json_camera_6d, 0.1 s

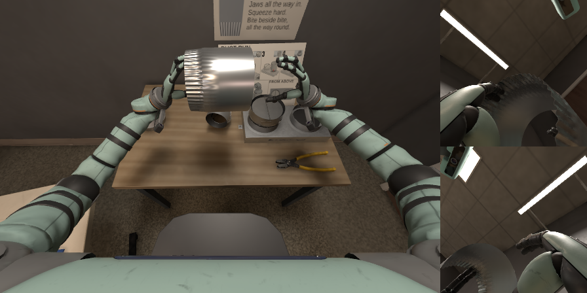R 138 -164 424, -100 0 0, 0 -51 -86, 81, tips 13 -17 100, 18 95 101, 3 96 102. L -53 -156 423, 100 0 0, 0 51 86, 81, tips 0 18 96, 18 -110 90, 3 -109 93. Base. Head 0 54. Camera 680, 0 -51 -86
{"right": {"position": [0.138, -0.164, 0.424], "rotation": [-0.005, 0.858, -0.513, -0.001, -0.513, -0.858], "gripper": 0.081, "thumb": [0.013, -0.017, 0.100], "index": [0.018, 0.095, 0.101], "middle": [0.003, 0.096, 0.102]}, "left": {"position": [-0.053, -0.156, 0.423], "rotation": [0.000, 0.858, -0.513, -0.003, 0.513, 0.858], "gripper": 0.081, "thumb": [0.000, 0.018, 0.096], "index": [0.018, -0.110, 0.090], "middle": [0.003, -0.109, 0.093]}, "base": [0.000, 0.000, 0.000], "head": [0.001, 0.951]}

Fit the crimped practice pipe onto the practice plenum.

{"right": {"position": [0.137, -0.164, 0.424], "rotation": [-0.005, 0.858, -0.513, -0.001, -0.513, -0.858], "gripper": 0.081, "thumb": [0.013, -0.016, 0.100], "index": [0.018, 0.095, 0.101], "middle": [0.003, 0.095, 0.102]}, "left": {"position": [-0.053, -0.156, 0.423], "rotation": [0.001, 0.858, -0.514, -0.002, 0.514, 0.858], "gripper": 0.081, "thumb": [0.014, 0.050, 0.061], "index": [0.020, -0.120, 0.081], "middle": [0.004, -0.134, 0.068]}, "base": [0.000, 0.000, 0.000], "head": [0.000, 0.951]}
